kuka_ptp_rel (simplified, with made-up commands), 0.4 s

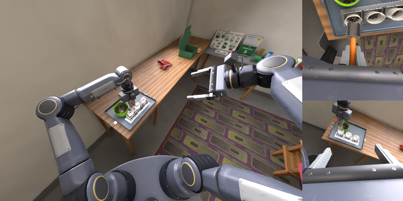R joints 1 -23 -13 106 27 70 84, 347 -230 434, 53 61 -59, 84 -43 33, 110. L joints 14 62 75 84 117 -97 97, 471 53 200, -9 -6 -99, 54 -84 1, 13. Torso joints 487. Base. Camera 49 11 720, 64 -12 -76, -17 -98 2

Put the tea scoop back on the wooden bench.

R: PTP_REL {A1 0.01, A2 0.03, A3 0.12, A4 -0.19, A5 -0.03, A6 0.11, A7 0.18}
L: PTP_REL {A1 -0.57, A2 -0.31, A3 0.24, A4 2.20, A5 -2.35, A6 0.10, A7 2.16}
L: GRIP(0.1)
SET_torso({t1 -1.1})
